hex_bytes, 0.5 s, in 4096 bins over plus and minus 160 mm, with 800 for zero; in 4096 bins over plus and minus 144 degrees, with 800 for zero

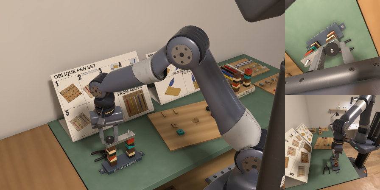R -154 735 905, 0 100 1, -97 1 -26, 38. Base. Camera 876, -2 52 85, 100 4 0

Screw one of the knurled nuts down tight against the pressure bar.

7FC7FD8017FF80462EFFF800800800
